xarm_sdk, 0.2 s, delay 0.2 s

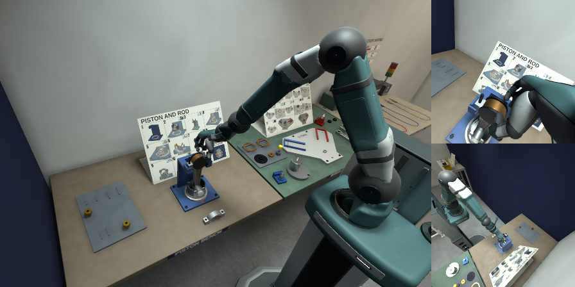R 285 -483 223, 28 4 -96, 0 -100 -5, 19, tips 17 23 107, 17 71 108, 6 43 74. Base. Camera 679 138 856, -47 -64 -61, -84 53 10
arm.set_servo_cartesian([285.1, -482.6, 223.4, -177.3, -16.4, -0.6])
arm.set_gripper_position(172)
arm.move_thumb(16.6, 22.6, 106.8)
arm.move_index(16.8, 70.7, 107.6)
arm.move_middle(6.4, 43.3, 73.8)
base.move(0.0, 0.0, 0.0)

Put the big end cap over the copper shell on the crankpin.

arm.set_servo_cartesian([284.8, -481.6, 243.6, -177.3, -16.4, -0.5])
arm.set_gripper_position(171)
arm.move_thumb(16.5, 22.9, 106.9)
arm.move_index(16.8, 70.6, 107.6)
arm.move_middle(6.4, 43.2, 73.6)
